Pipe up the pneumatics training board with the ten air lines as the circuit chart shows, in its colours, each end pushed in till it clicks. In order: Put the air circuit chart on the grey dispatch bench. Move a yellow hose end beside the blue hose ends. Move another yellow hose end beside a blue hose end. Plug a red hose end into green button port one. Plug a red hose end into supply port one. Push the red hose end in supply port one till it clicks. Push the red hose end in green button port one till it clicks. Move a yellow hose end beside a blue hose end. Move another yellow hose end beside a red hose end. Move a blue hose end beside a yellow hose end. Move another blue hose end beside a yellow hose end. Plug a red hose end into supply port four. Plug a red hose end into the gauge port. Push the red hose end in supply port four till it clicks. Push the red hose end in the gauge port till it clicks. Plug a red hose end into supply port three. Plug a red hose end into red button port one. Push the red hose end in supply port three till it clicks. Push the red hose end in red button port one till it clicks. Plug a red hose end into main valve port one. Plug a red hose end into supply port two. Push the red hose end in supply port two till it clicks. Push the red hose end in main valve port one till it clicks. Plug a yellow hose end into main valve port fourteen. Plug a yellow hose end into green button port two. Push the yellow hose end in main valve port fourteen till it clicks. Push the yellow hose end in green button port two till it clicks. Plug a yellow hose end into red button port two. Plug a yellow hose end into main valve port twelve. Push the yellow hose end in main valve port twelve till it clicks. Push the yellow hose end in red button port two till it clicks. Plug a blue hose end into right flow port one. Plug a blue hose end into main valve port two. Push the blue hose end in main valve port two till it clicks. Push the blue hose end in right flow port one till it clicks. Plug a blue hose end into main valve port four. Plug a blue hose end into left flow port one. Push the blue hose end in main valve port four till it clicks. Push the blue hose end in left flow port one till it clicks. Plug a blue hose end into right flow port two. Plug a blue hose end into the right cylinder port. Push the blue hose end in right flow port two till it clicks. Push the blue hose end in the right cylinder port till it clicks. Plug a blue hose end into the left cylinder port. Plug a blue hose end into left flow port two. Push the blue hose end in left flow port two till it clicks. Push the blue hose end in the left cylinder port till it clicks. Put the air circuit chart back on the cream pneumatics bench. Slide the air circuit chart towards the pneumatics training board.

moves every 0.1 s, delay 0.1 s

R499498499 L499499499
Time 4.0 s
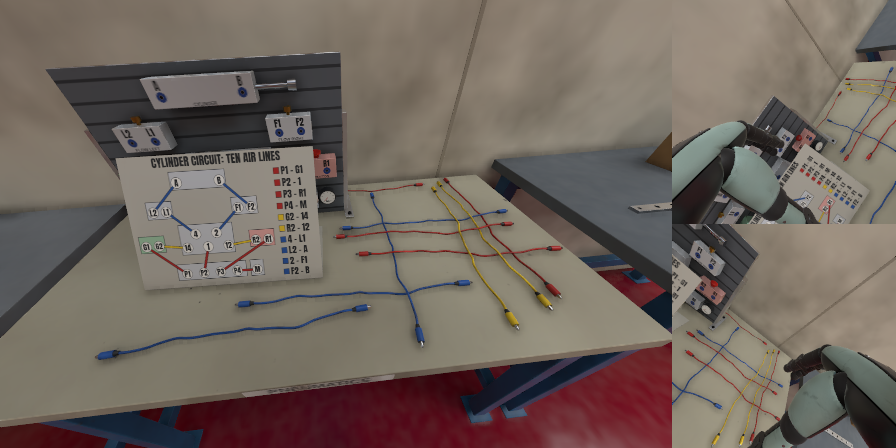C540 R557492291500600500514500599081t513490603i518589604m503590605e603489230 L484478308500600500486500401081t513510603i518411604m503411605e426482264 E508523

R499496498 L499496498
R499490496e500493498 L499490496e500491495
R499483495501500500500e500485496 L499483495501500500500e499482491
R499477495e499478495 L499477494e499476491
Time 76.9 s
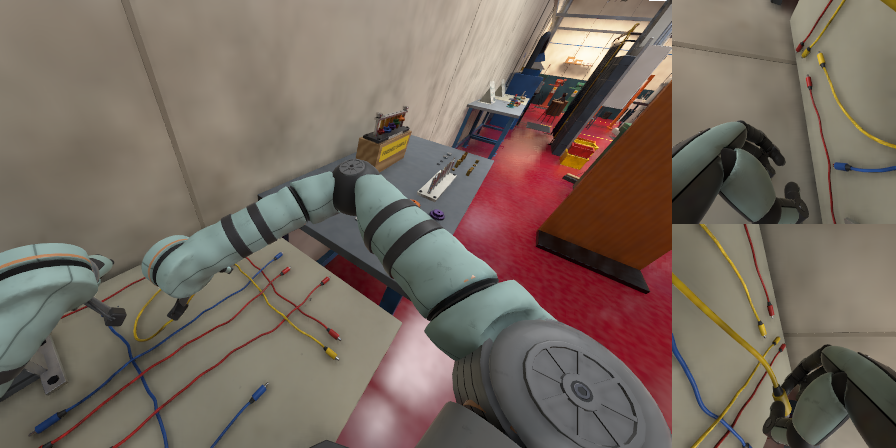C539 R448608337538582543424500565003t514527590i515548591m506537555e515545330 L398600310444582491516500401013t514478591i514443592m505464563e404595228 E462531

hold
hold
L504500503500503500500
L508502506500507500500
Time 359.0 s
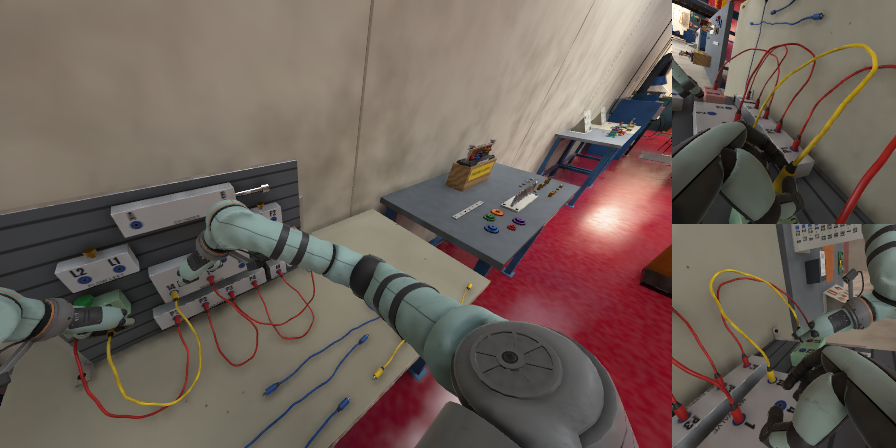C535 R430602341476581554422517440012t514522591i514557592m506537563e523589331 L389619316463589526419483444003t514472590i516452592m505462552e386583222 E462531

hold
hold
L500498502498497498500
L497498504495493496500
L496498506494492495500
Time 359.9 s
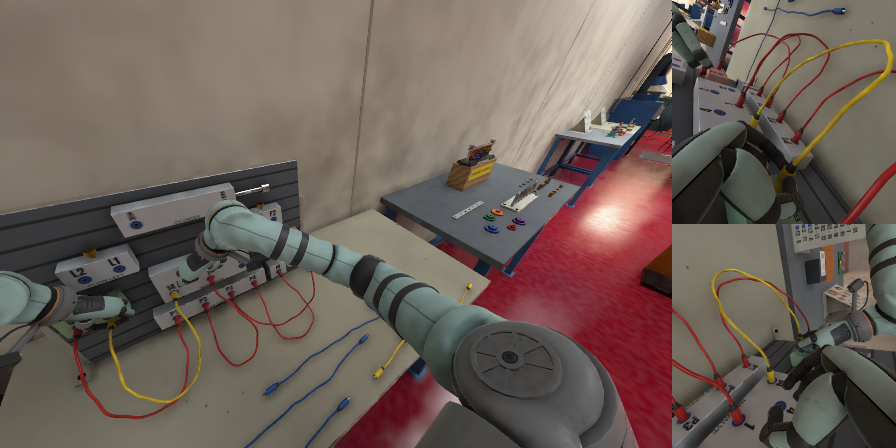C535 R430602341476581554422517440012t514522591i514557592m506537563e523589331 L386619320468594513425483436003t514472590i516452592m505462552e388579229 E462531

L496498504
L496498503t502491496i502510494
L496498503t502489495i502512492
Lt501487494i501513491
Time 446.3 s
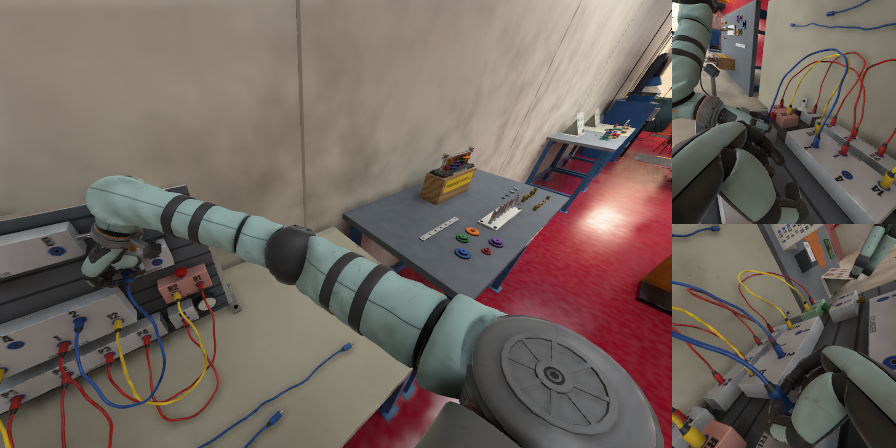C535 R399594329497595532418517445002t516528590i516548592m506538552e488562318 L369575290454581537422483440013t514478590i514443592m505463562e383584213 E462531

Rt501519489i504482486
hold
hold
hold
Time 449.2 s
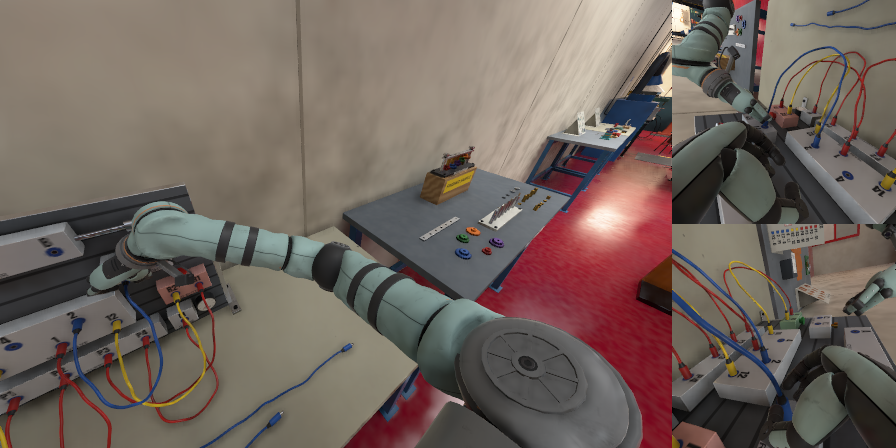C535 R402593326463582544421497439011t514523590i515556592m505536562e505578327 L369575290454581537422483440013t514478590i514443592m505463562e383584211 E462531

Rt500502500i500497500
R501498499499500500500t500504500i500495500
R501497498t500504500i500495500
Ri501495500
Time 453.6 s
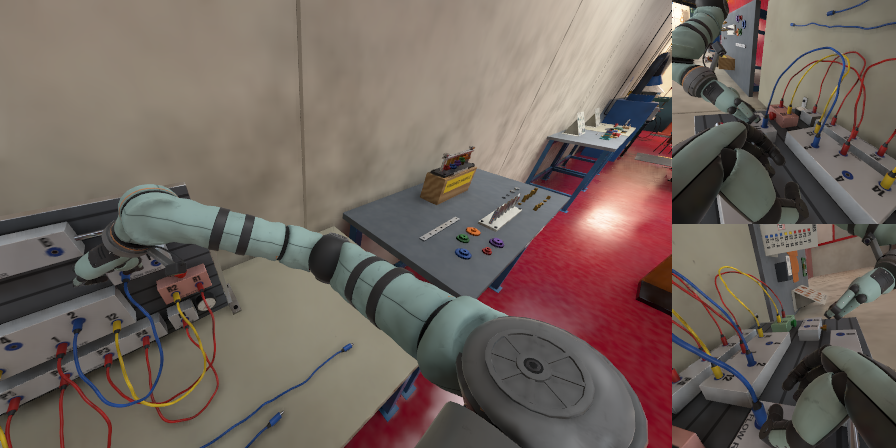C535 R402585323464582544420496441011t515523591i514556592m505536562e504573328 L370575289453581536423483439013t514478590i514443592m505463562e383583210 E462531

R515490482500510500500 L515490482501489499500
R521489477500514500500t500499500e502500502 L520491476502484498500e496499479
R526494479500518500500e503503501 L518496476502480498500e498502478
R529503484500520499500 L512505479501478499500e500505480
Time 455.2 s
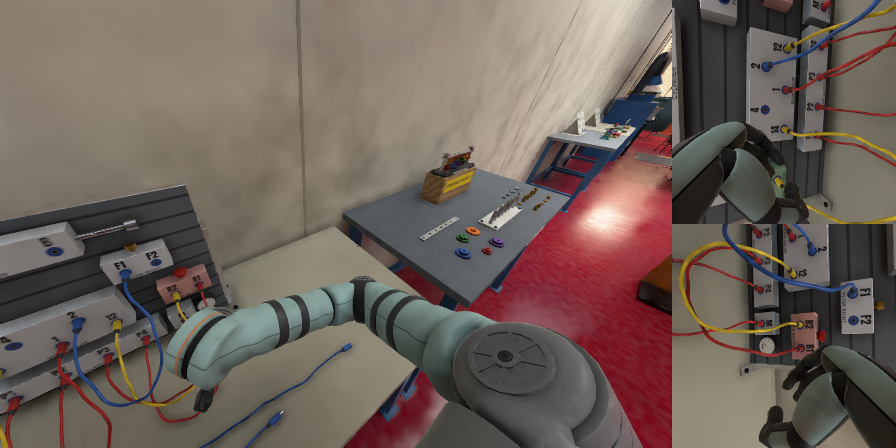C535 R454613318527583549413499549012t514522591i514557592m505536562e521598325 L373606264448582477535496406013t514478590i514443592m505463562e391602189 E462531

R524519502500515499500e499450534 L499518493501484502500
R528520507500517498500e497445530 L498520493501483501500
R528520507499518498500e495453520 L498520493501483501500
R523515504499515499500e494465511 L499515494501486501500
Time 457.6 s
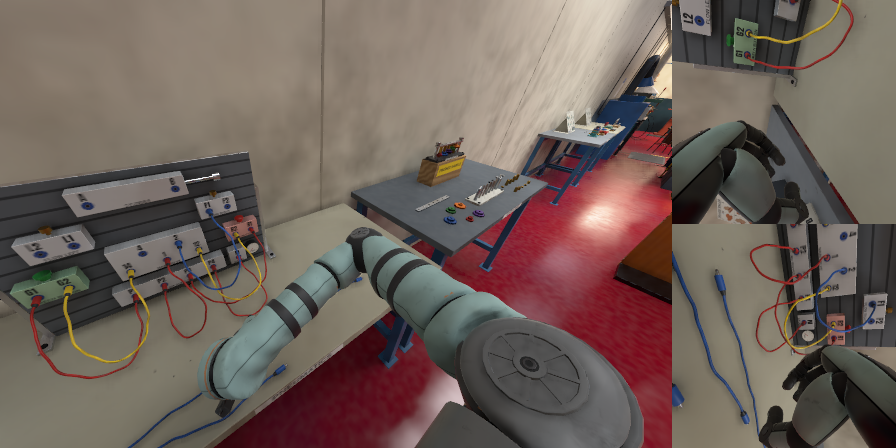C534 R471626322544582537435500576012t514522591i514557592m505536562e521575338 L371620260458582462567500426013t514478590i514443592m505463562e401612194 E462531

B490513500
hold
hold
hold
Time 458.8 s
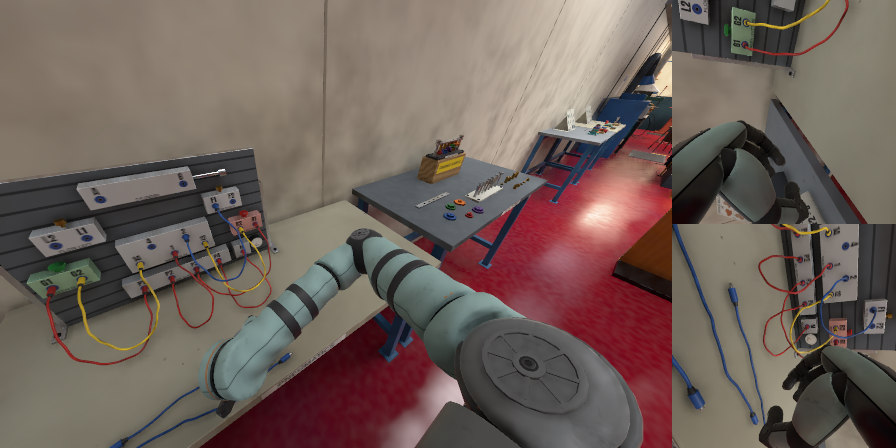C535 R471629321544582537435500576012t514522591i514557592m505536562e521576336 L372622258458582461567500426013t514478590i514443592m505463562e401613189 E462531

R507522501500501500500e504510498 L508530489500497500500
R507527502e504513496 L510536487500497500500
R508530502e507517496 L511539487500497500500
R508529502500501500500 L511537487500496500500
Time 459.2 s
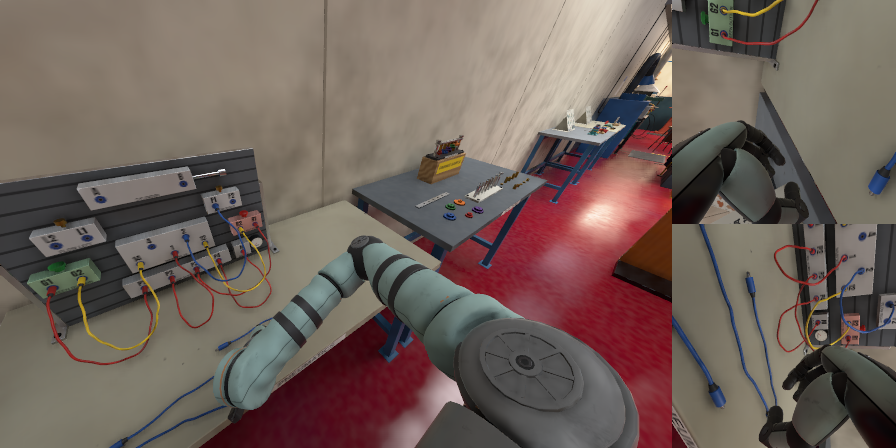C535 R473639322544582536436500577012t514522591i514557592m505536562e522579335 L375636254459582459570500429013t514478590i514443592m505463562e403614184 E462531

R507525502 L510533489501497500500
R506518502 L507524492501498500500
R504511501 L505514494
R502505500 L503506497
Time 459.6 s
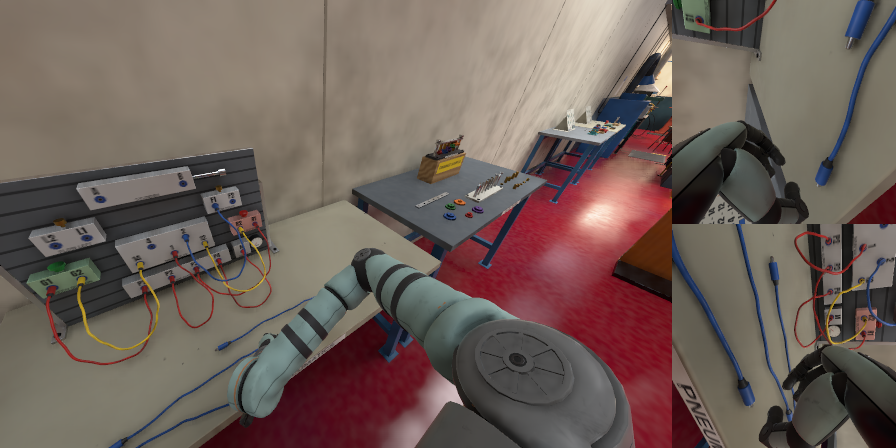C535 R476650323545582536437501577012t514522591i514557592m505536562e525586333 L379650249461582458573500432013t514478590i514443592m505463562e407616177 E462531

L501501499
hold
hold
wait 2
R501502499 L501502500e497498501
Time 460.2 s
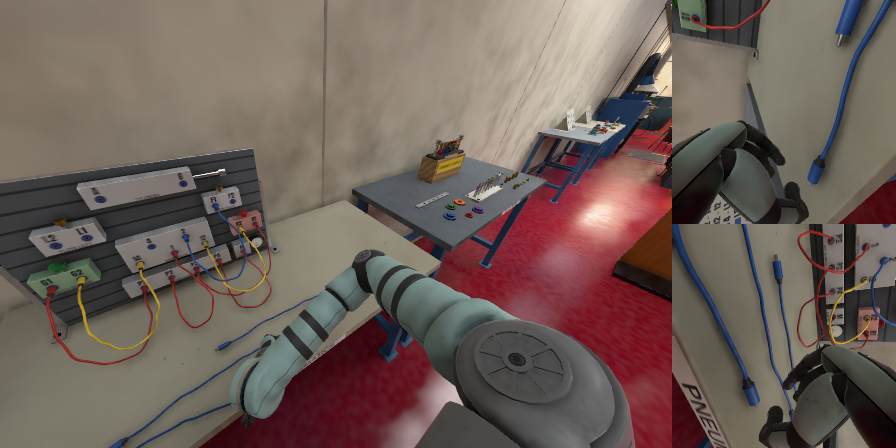C535 R476650323545582536437501577012t514522591i514557592m505536562e525587333 L379650249461582458573500432013t514478590i514443592m505463562e407616177 E462531

R501507499 L501507499e496497500
R501511499 L501511499500501500500
R500513499501500501500 L501513499499502500500
R500513499 L501513500
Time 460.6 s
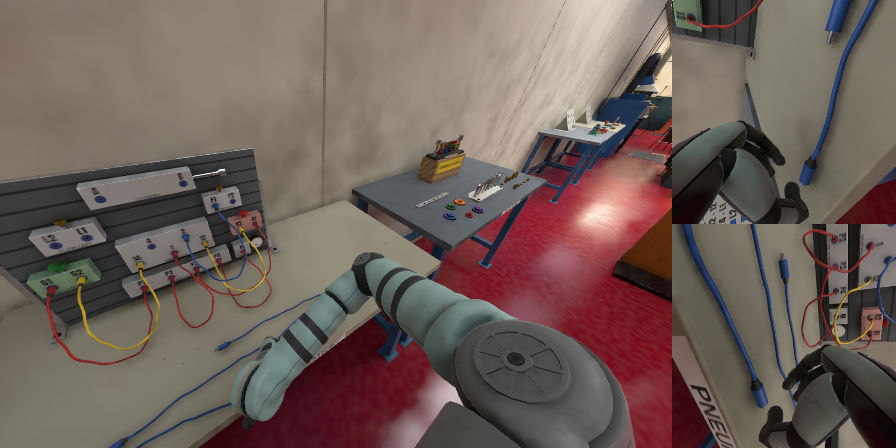C535 R476654323545582536437501577012t514522591i514557592m505536562e525588332 L379654249461582458573500431013t514478590i514443592m505463562e406615177 E462531

R501511499 L501511500
R501507499 L502507500
R501504499 L501503499
hold
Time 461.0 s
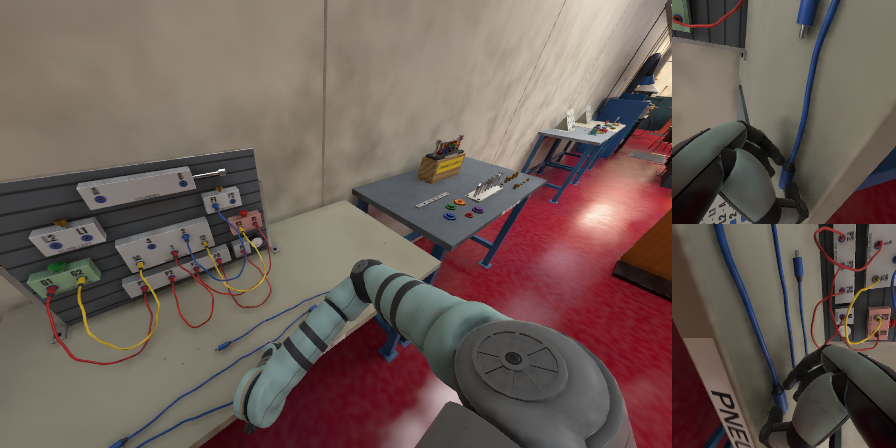C535 R476659323544582537437499577012t514522591i514557592m505536562e524591331 L379659249460582458572499431013t514478590i514443592m505463562e406615177 E462531

L501500500
L501500500
hold
Rt501503500i501497500 Lt501497500i500502500
R501498500t501505500i501495500 L501499500t501495500i501504500
L501498500
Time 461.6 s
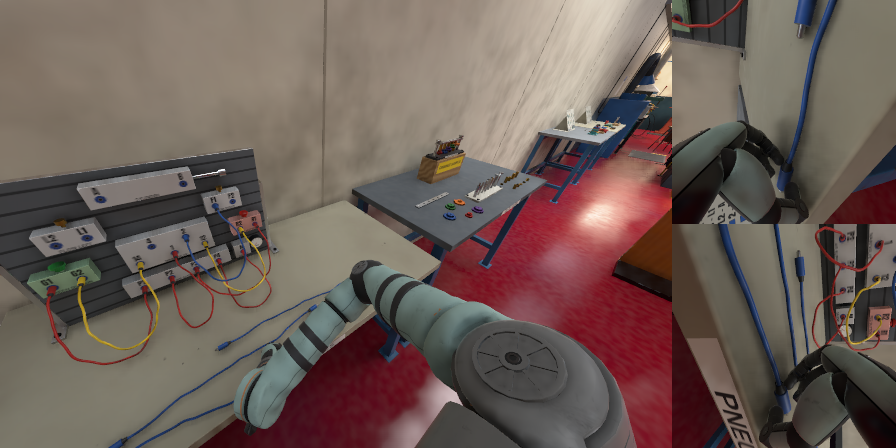C535 R476659323544582537437499577011t514523590i515556592m505536562e524591331 L379659249460582458572500431012t514477590i514443591m505463562e406615177 E462531

R501498500i500495500 Li501504500
Ri500495500 L501498499i500504500
Rt500501500i501495500 Lt500499500i500504500
Rt500502500i501495500 Lt500499500i500504500
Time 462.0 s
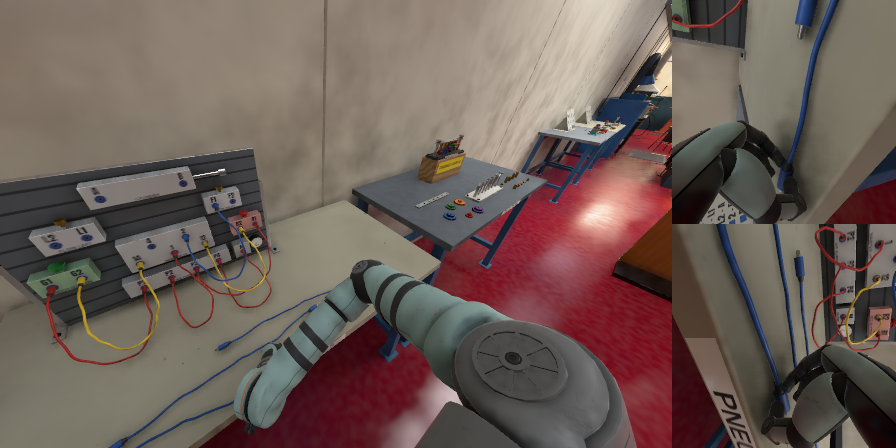C535 R476659323544582537437499577004t515527591i515551592m505536562e525591331 L379659249460582458572499431005t515473590i515448591m505463562e406615177 E462531

Rt500499499i500499499 Lt500498500i500504500
Rt500502498i500497497m500500499 Lt500502500i500500501
Rt501506497i501494496m501500497 Lt500499499i500502499m500500499
R501497499 L501497500t501495497i501505497m500500497
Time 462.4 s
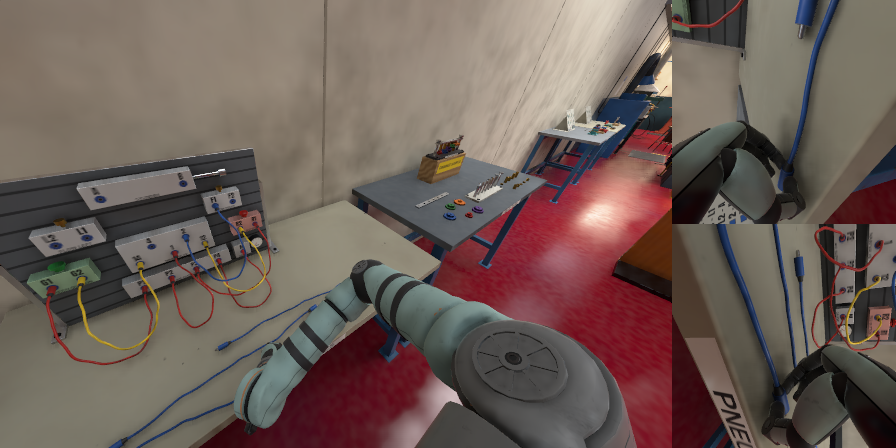C535 R476659323544582537437499577003t515526590i515549591m505536561e525591331 L379659249460582458572499431005t515474591i515450592m505463562e406615177 E462531

R501493499t501505499i501495499m500500497 L501493500500501500500t501493496i501506496
R500488500500498500500t500502499i500497499m500500497 L502488501500502500500t501494497m500500497
R498481501499494499500 L504481505500506500500t500493497i501507497m500500497
R495474502498490499500m500500498 L506474511500512499500t500495499i501505499e487489501
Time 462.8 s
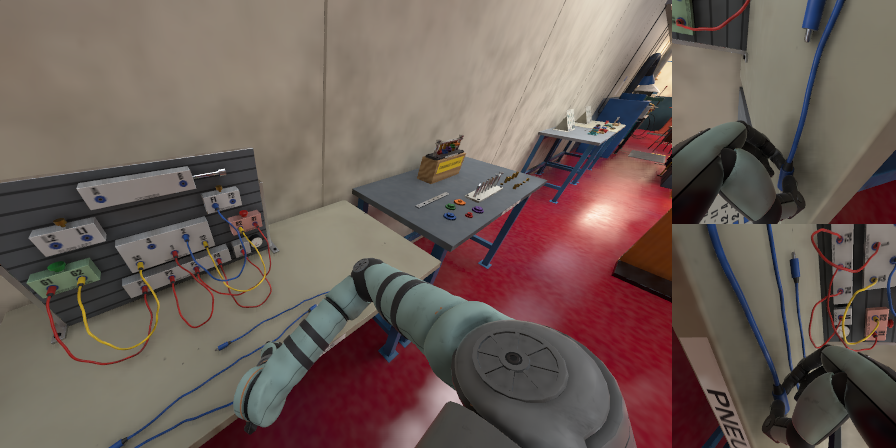C535 R476656323543582538435500576003t515527590i515548592m505536557e525588332 L379656250459582459570499429003t515472589i515451591m505463559e405614177 E462531

R493469504498485499500t500503499m500501498 L508468517499518498500t500497499i500503499m500500497e481483503
R490466506498481499500t500504499i501496499 L510466520498522497500e478480505
R489464506497479499500t500505498i501495498m500501498 L511464522498524497500i501504498m500500498e477477507
R489463506497478498500t501506498 L511463523498525497500t501496499m500500498
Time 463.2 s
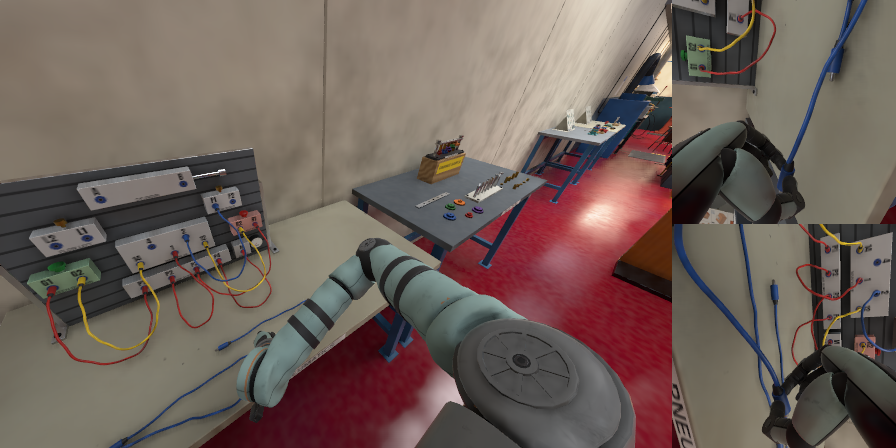C535 R471642325534583544418503557003t515527590i515548592m505537555e529575339 L383642258452582471547496412003t515472590i515451592m505463556e396606178 E462531

R489463507498478498500t501507498i501494497m500500498 L511463523498525497500t501495498i501505497
R489464507497478498500t501507497i501493496e515462509 L511464523498525497500t501494498i501506497m500499498
R490464507497478497500t501508497i501492496e516461507 L511463524497526498500
R489463507498478497500 L511463524497526498500t500493497i501507496
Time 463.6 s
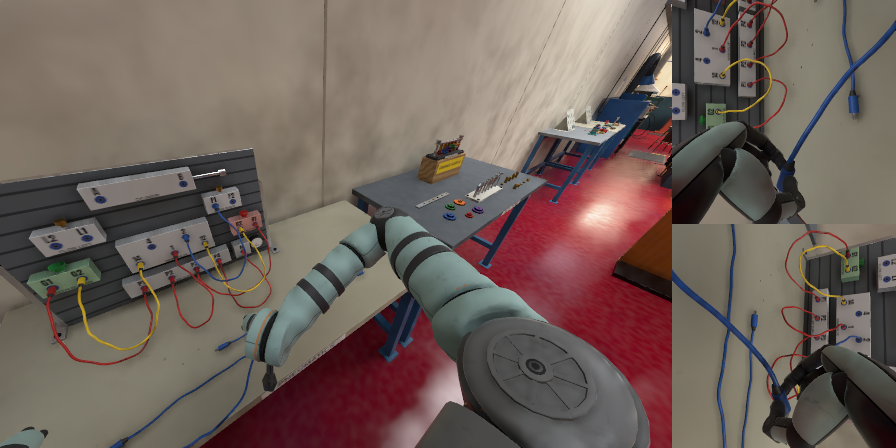C535 R465627328521584551404508526003t515527590i515548592m505537553e535558343 L387627269446583487510491401003t515472590i515451591m505463553e387595184 E462531

R489463507498478497500m500501500 L511463523497526498500t500492497i501508496
R490464507498478497500 L510463523497525498500
R489463507498477497500 L510462524497525498500t501492497
R489464507499478497500 L510463524497525499500
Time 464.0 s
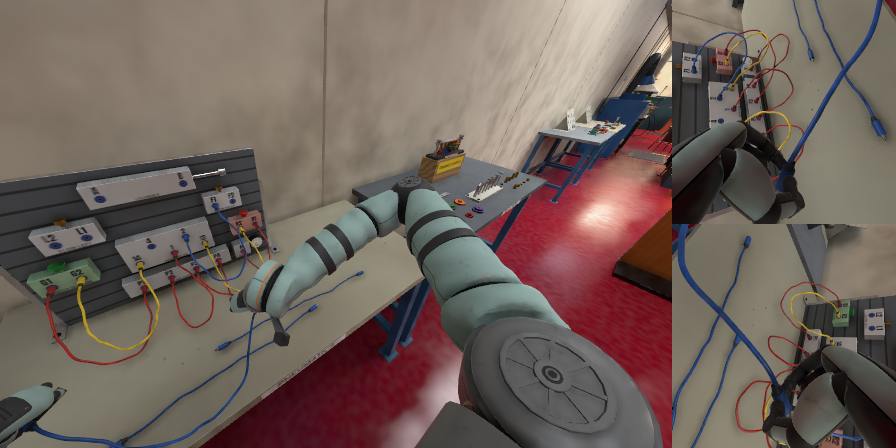C535 R461613331509584553401513496003t515527590i515548592m505538553e541548343 L391613278446584502476487404003t514472590i515451592m505462553e382586189 E462531

R490466507499480497500 L509466522498524499500
R491470506499482498500 L508470519498521499500
R493478504499486498500 L506477514498515500500
R496485503500491499500 L505484509499510500500
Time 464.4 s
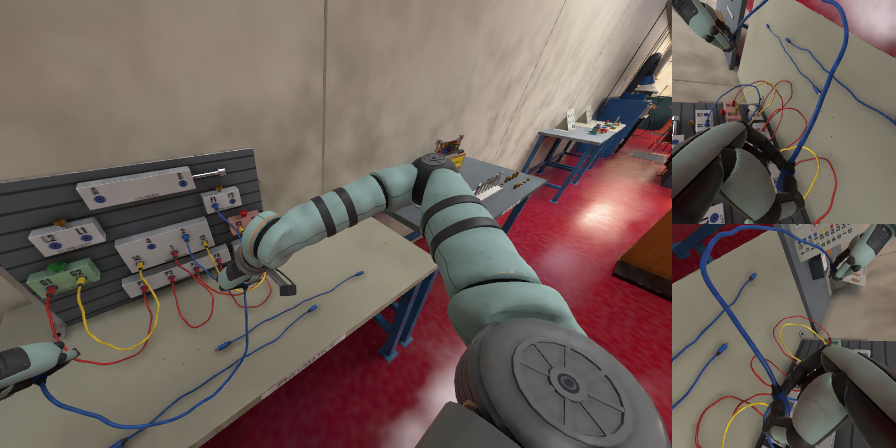C535 R455599334496585553407516466003t515527590i515548592m505538553e545537341 L395599289450585517444483419003t515472590i515451592m505462553e379577198 E462531

R499491501500496500500 L503492504500505499500
Rt500505498i501495497 Lt500495498i501506497
Rt500503499i501496498 Lt501497499i501504498
Rm500499501 Lm500500501
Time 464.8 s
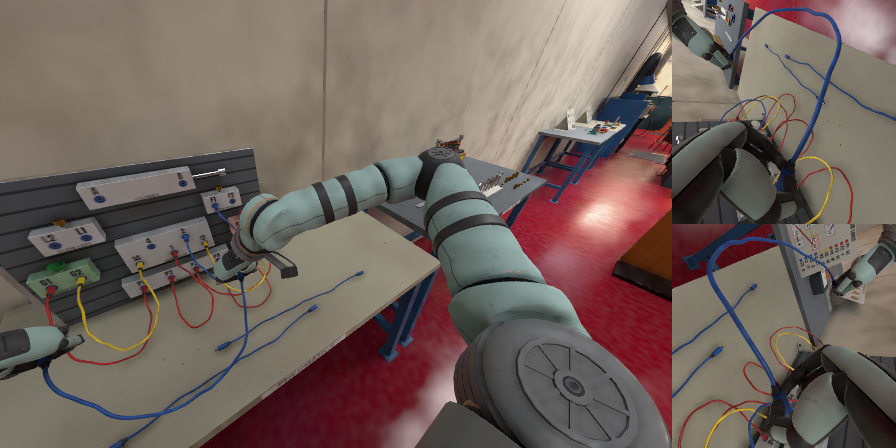C535 R454595335492585552411517458003t515527590i515548592m505538553e546535341 L396595291452585521436483425003t515472590i515451592m505462553e378575201 E462531

hold
L501498499t500497499
hold
B502501500
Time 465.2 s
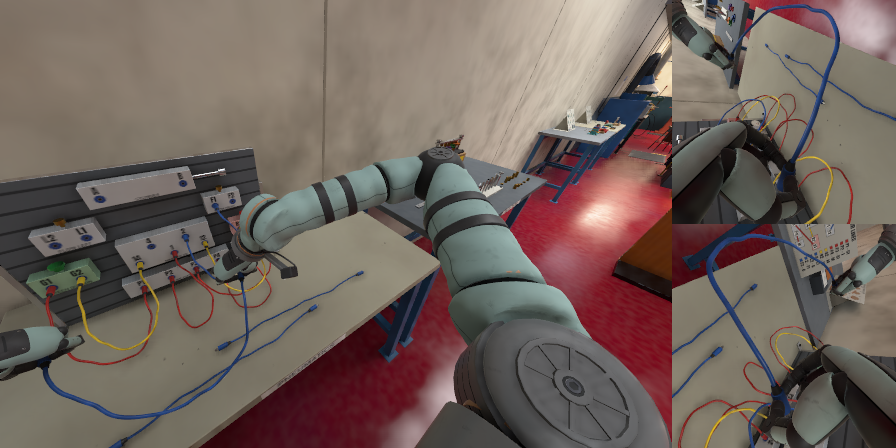C535 R454595335492585552411517458003t515527591i516548592m505537554e546535341 L396595291452585521436483425003t515472591i515451592m505462554e378575201 E462531

B509502500
B522505500
B535508500
B545510499
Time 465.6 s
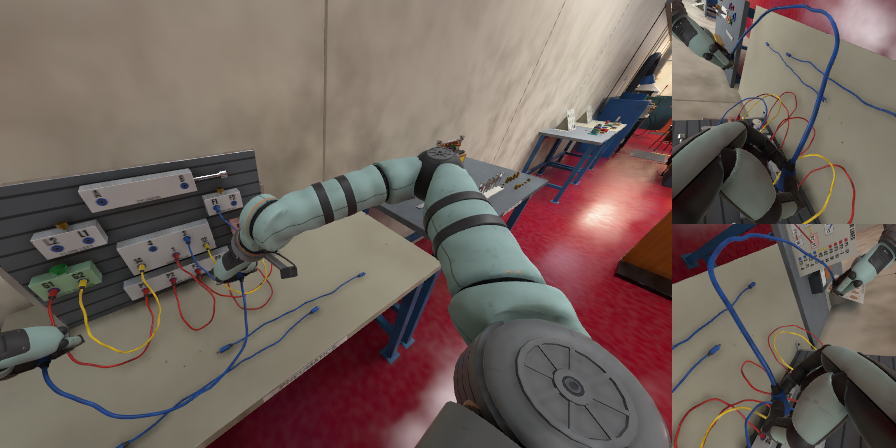C534 R453594336491585552411517458003t515527591i516548592m505537554e541536345 L395594292452585521436483425003t515472591i515451592m505462554e374575205 E462531

B551512499
B554513500
B551512500
B545510499
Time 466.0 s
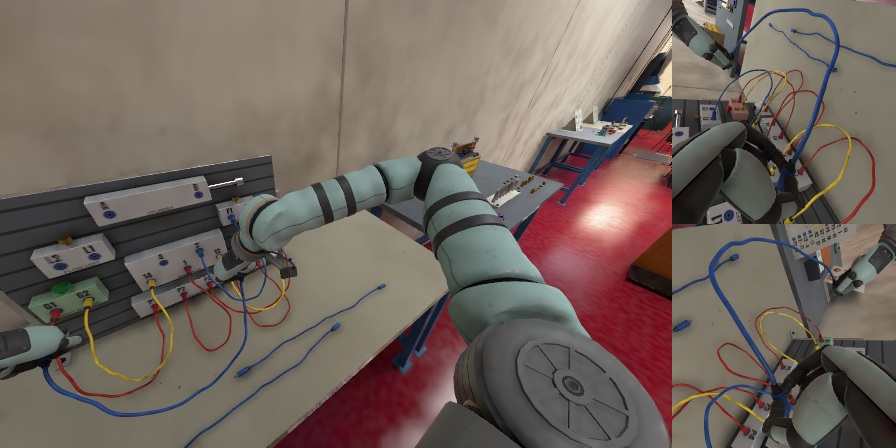C535 R454595335492585552411517458003t515527591i516548592m505537554e545535342 L396595291453586520436483425003t515472591i515451592m505462554e377575202 E462531

B535508499
B523506500
B510503500
hold
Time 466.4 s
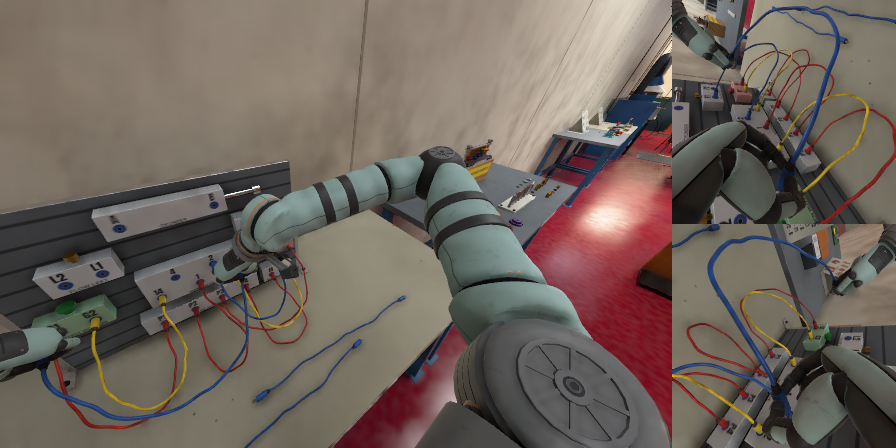C535 R455595334492585552411517458003t515527591i516548592m505537554e548535339 L397595290453586521436483425003t515472591i515451592m505462554e380575199 E462531

hold
hold
hold
hold
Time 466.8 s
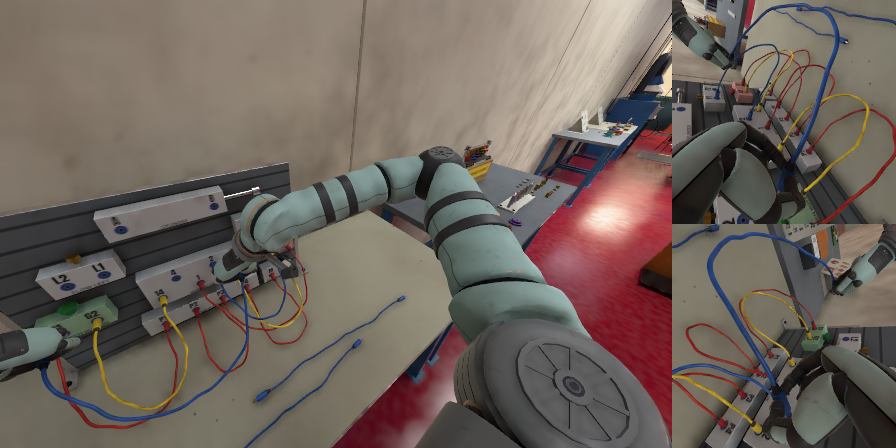C535 R454594335492585552411517458003t515527591i516548592m505537554e545535342 L396595291452585521436483425003t515472591i515451592m505462554e377575202 E462531

hold
hold
hold
hold
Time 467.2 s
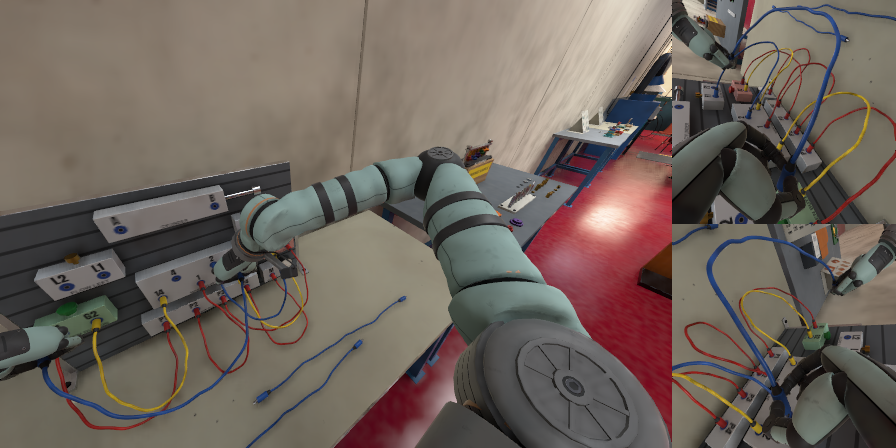C535 R454595335492585552411517458003t515527591i516548592m505537554e546535341 L396595291452585521436483425003t515472591i515451592m505462554e379575201 E462531

hold
Re501518504 Le500500501
Re502537506
Rt501504498m500500501e501545505
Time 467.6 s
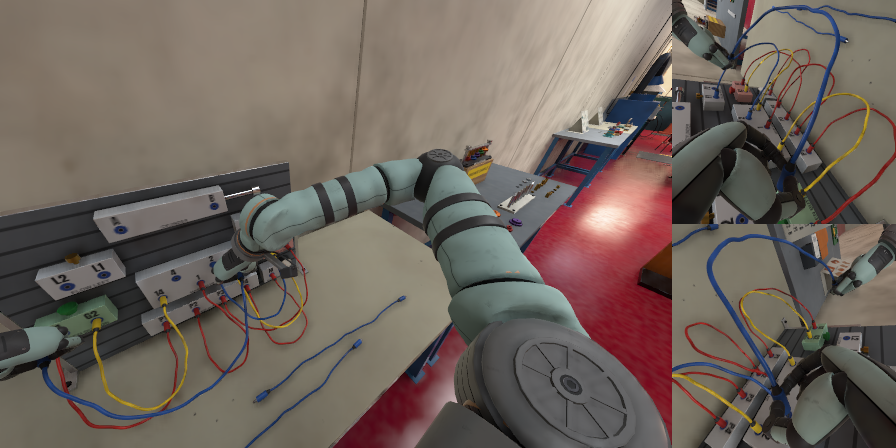C535 R454595335492585552411517458003t515527591i516548592m505537554e546538342 L396595291452585521436483425003t515472591i515451592m505462554e378575201 E462531

Rt501505498i501495497e500548503
R501499499t501506498m500500499e497551500
Rt501506497i501494496e493553496
Rt501507497i501493496e490554492
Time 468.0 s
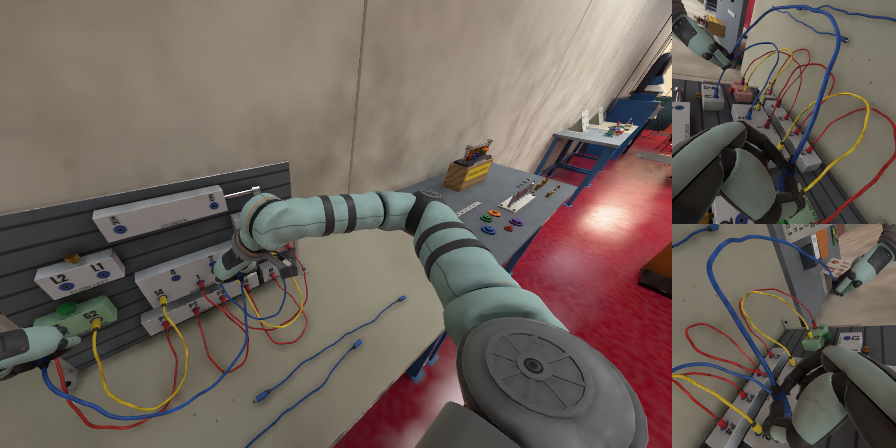C535 R454594334492585551411517458003t515527590i516548592m505537554e546564342 L396595291452585521436483425003t515472591i515451592m505462554e378575201 E462531

Rt501508497m500501499e486554488
Re481554483
Re477553477
Re473550472
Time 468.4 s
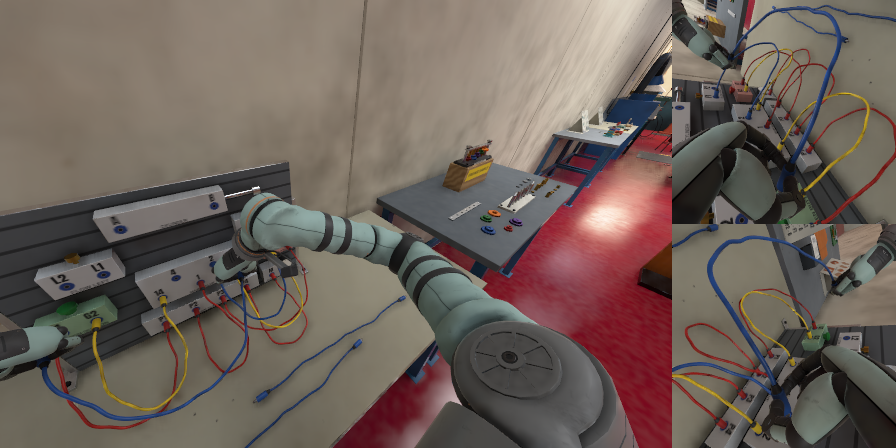C535 R454595335492586551411517458003t516527591i515548592m505538553e539588335 L396595291452585521436483425003t515472591i515451592m505462554e378575201 E462531

Re470544469
Re477528477
hold
R501498499t500505497i501495497
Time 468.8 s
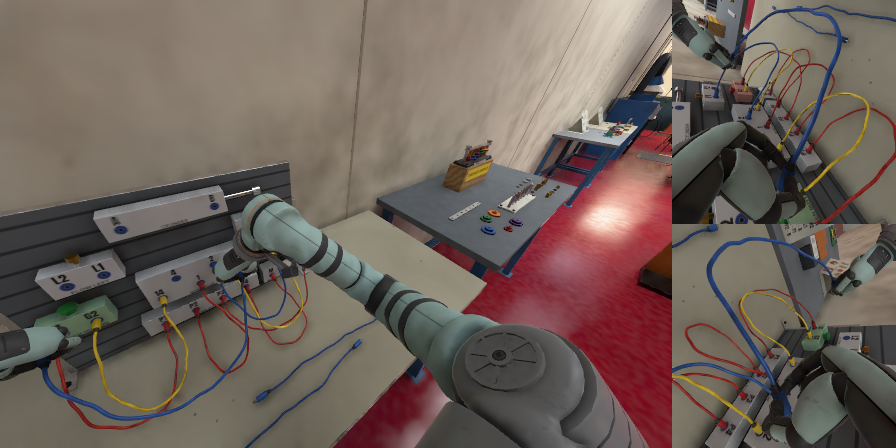C535 R454595335492586551411517458003t516527591i515548592m505538553e531600326 L396595291452585521436483425003t515472591i515451592m505462554e378575201 E462531

Rt500503498i501497498
Rm500500501
R499498499t500504498i501495498m500499502 Lt500495498i501505497m500500501
R494500498500499500500t500508497i501492496 L499498501500501500500t500492497i501508496
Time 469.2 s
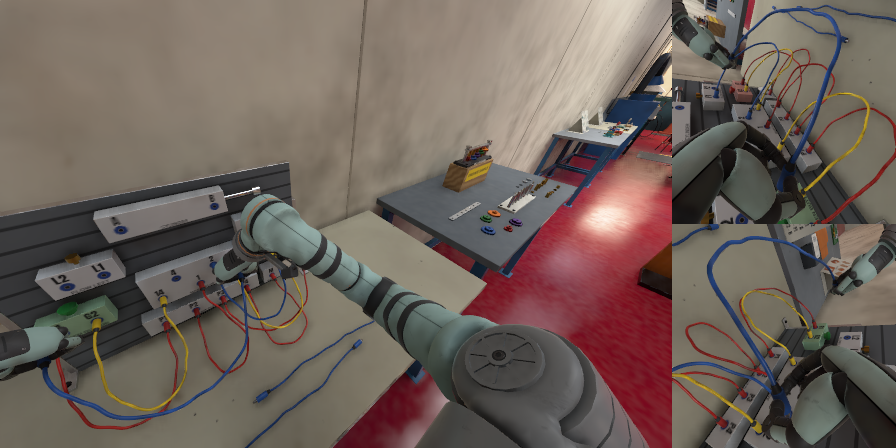C535 R454595335492585552411517458003t516527590i516548592m505538553e531600326 L396595291452585521436483425003t515472591i515451592m505462554e378575201 E462531

R488503496500498500500t501509496i502491495m500499500 L496498502501502501500t501491496i502509495m501500500
R479506495499497499500t501510496i502491495m500500499e481504492 L493498504501503501500t501490496m500500499
R471509494499495499500e475503489 L491498506501504501500
R465511493499494499500t501510496i500489494m500501499e473501488 L489498508502505501500m500500499
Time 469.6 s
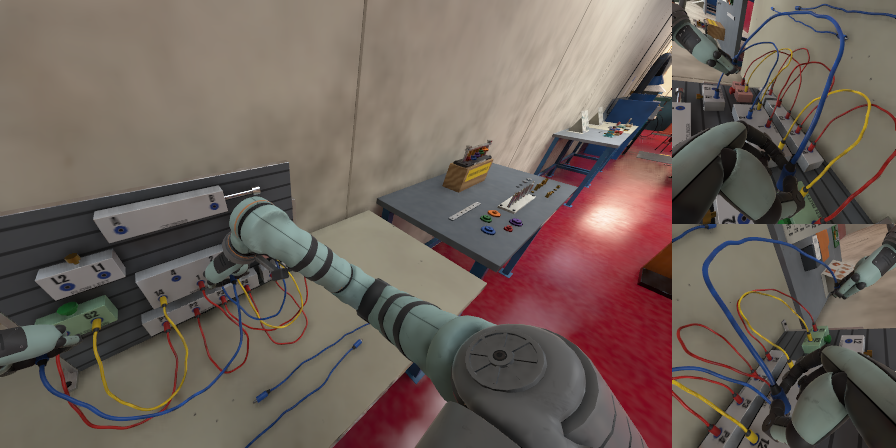C535 R446597333491586550413518455002t516528590i518548592m505537553e523601323 L394595293452585523434483427002t515472591i517451592m505462554e378575202 E462531

R462511493498493499500t501512494i500488492e471498487 L488498509502506502500m500500499
R461512493498493500500t501514493i501486491 L488498509502506502500t501489494i500511493
R462512494499494500500t502516491i502485489 L488497509502505502500t502487493i501513491
R467512498499495500500t503518490i502483488e481486499 L488497508502505502500t502485492i501515490
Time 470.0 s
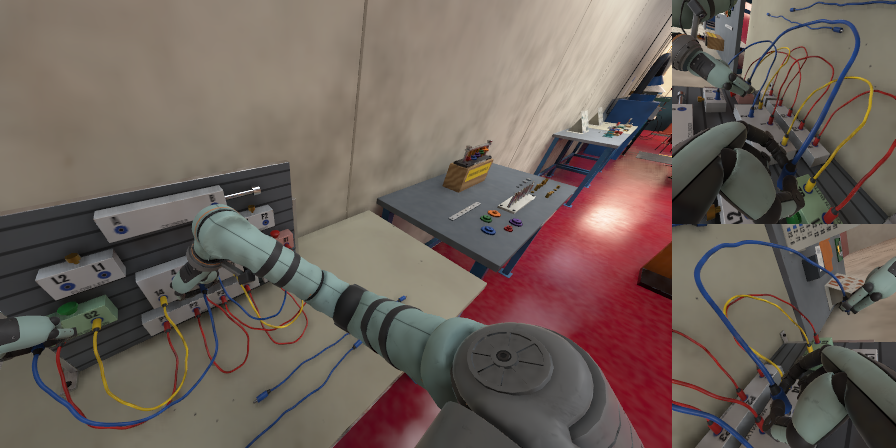C535 R429604331488587547418518446002t515528590i517548592m505538553e511599318 L388595298453583530428483433002t515471591i517451592m505462553e379577204 E462531

R472512503499495500500t503519489i503482487e486485502 L489497508502506502500t502486493i502514492
R479511510e488489500 L490497509502505502500t501488494i502512493
R486510512500498501500e492490502 L492497508501504502500t501487493i503513492
R492507510500498501500e497490504 L494497505501503501500t501488494i502512493
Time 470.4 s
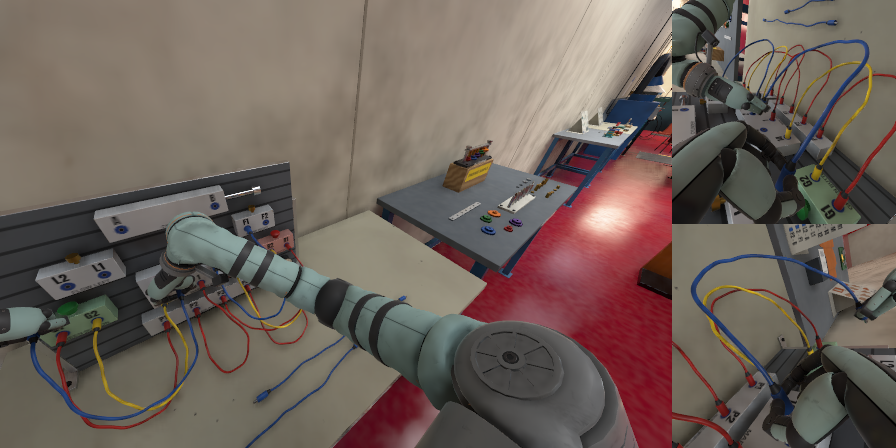C535 R418609333487588545421518441002t516528590i516547592m505538553e506594319 L383594301454581535424483438002t515471591i516452592m505462553e380577206 E462531

R496502507e498492504 L497498503501502501500t501491496i500510494m500500499
R499500503t502517491i503484489 Li502509494
R501499501t501513494i502487492m500500499
Rt501509496i502491495
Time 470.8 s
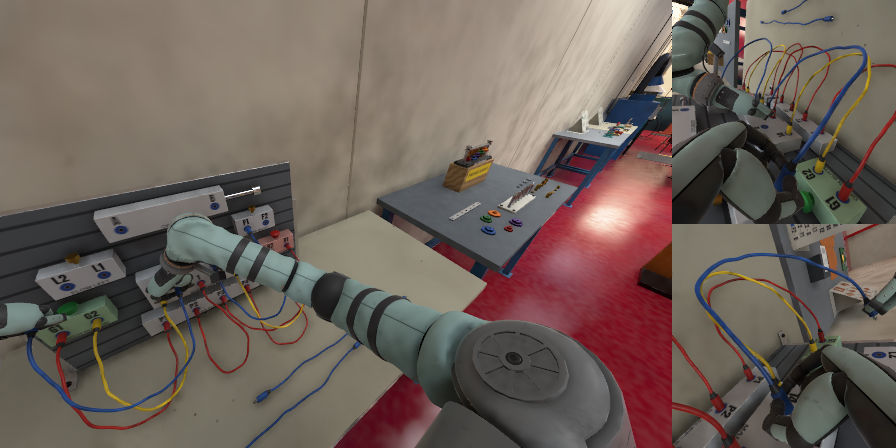C535 R415611336486588545422518440002t516528590i516548592m505538553e505591320 L381594303454580537422483440002t515471591i516452592m505462552e380578207 E462531

hold
Ri500490494
hold
hold
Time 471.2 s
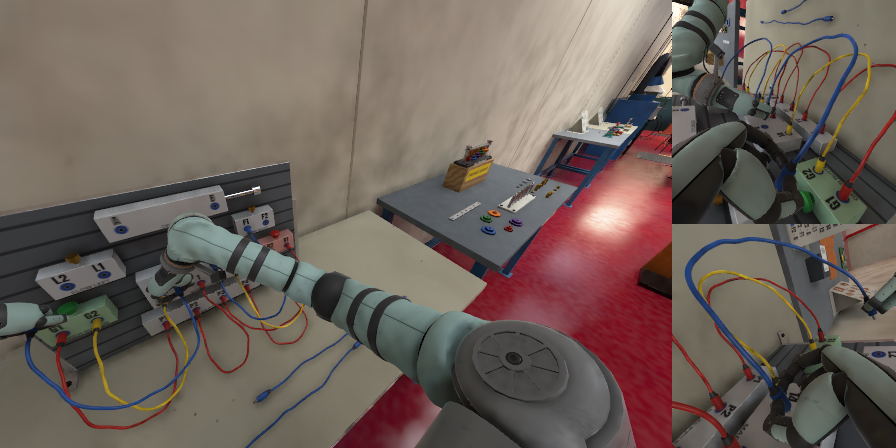C535 R415611336485588545422518440002t515528591i517548592m505538552e505591320 L381594303454580537422483440002t515471591i517452592m505462552e380578207 E462531

hold
hold
R502497500
hold
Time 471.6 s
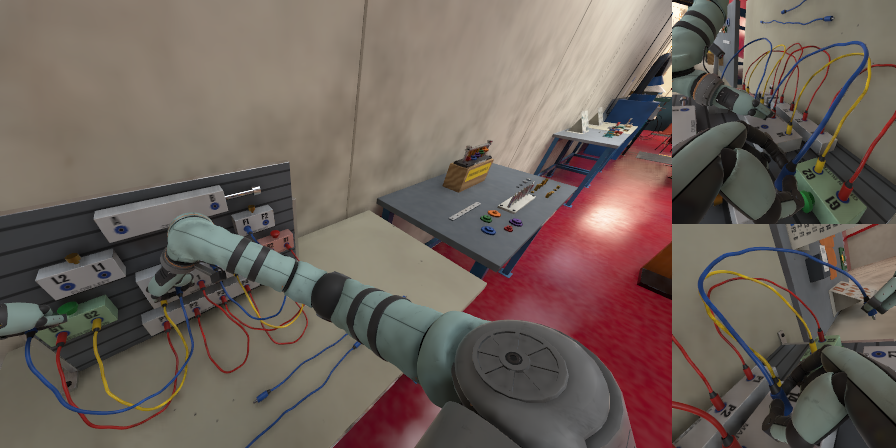C535 R415611336485588545422518440002t516528591i515548592m505538552e505591320 L381594303454580537422483440002t515471591i517452592m505462552e380578207 E462531

hold
hold
hold
hold
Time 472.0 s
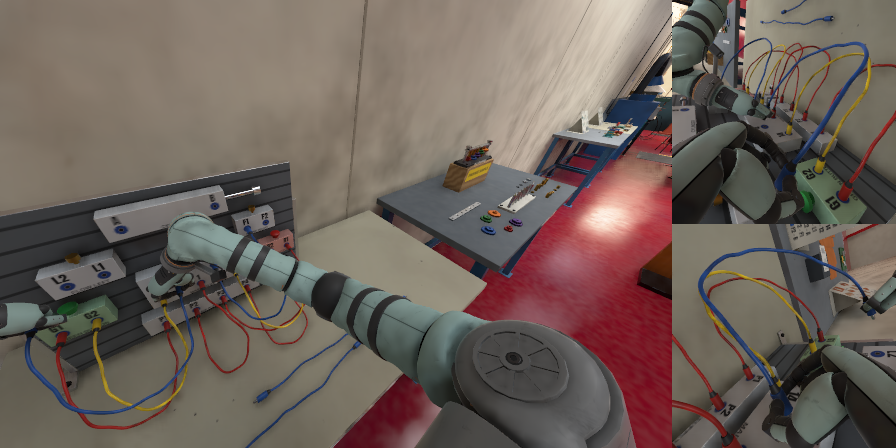C535 R415611336485588545422518440002t516528591i515548592m505538552e505591320 L381594303454580537422483440002t515471591i517452592m505462552e380578207 E462531

hold
hold
Lt502491496m500500501
hold
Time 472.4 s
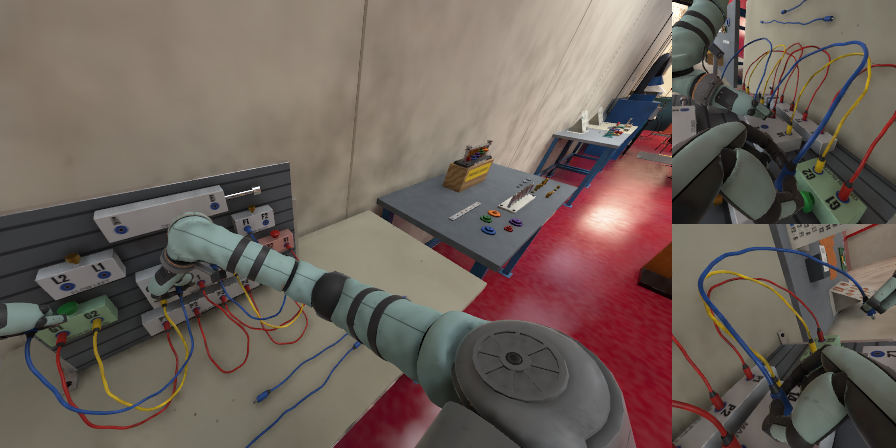C535 R415611336485588545422518440002t516528591i515548592m505538552e505591320 L381594303454580537422483440002t515471591i517452592m505462552e380578207 E462531

R500499501497500498500
R498499504494499495500
R496499507492498494500
R494499509492499494500t501511494i502489493m500500501
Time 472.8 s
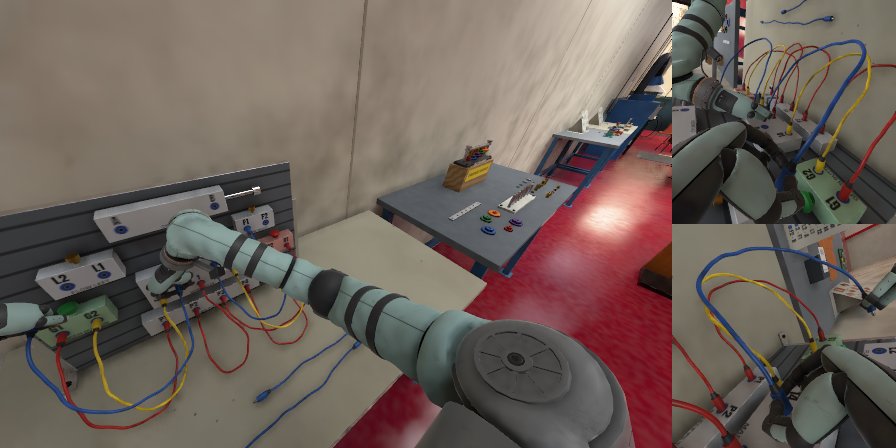C535 R414611337490591539424518438002t516528591i515548592m505538552e501586320 L381594303454580537422483440002t515471591i517452592m505462553e380578207 E462531

R495499508495499496500t502513493i503487492
R497498505t502515492i503486490
R499498505500500500500i502485490
R500498506t501510495i502490494m500500499
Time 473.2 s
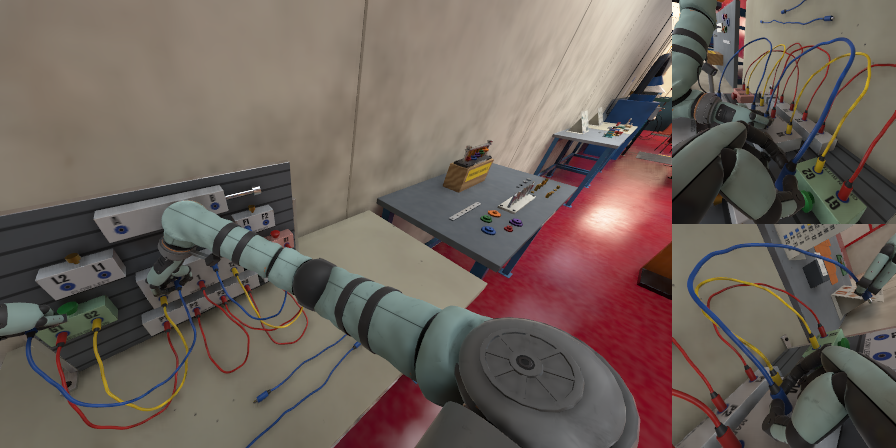C535 R412612340494594533425517436002t517528590i515547592m505538553e497581319 L381594303454580537422483440002t515471591i517452592m505462553e380578207 E462531

R500498506
R500498506t500512494i503488493
Rt500514493i503486491
Rt500515492i504484490m500500501
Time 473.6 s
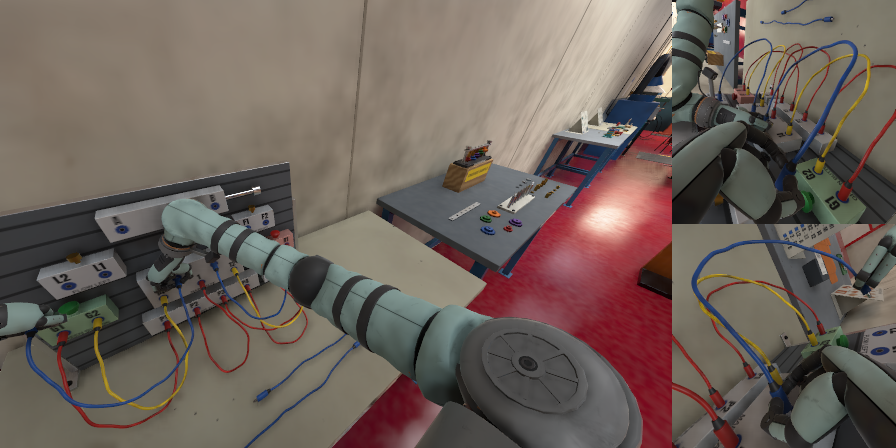C535 R411612342494594533425518436002t518528590i515548592m505538552e495579320 L381594303454580537422483440002t515471591i517452592m505462553e380578208 E462531

Rt500517491i504483488
Rt500518489i504481486
Rt500517491i504483488
R501498502t500508496i502491495
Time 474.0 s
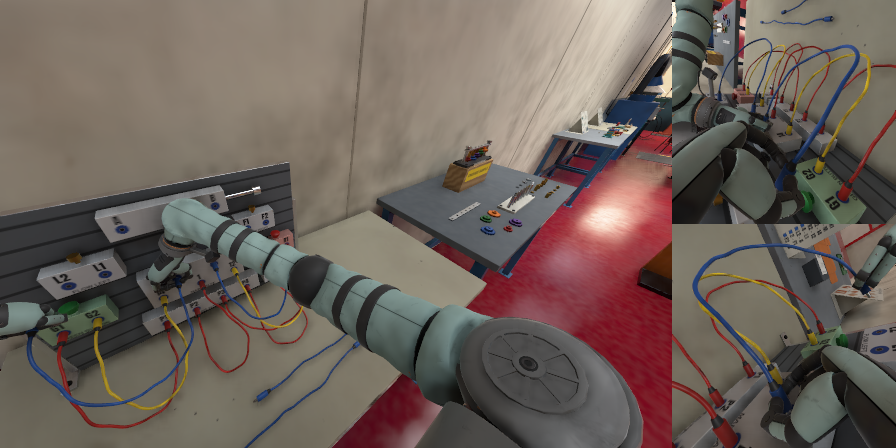C535 R411612343494594533425518436002t518529590i516548592m505538553e495579320 L381594303454580537422483440002t515471591i517452592m505462553e380578208 E462531

R501498501t500499500i499500500
R502498500i500501500
R502498499t500498500i499502500
Rt499498500i499502500 Lt503491496i501510494
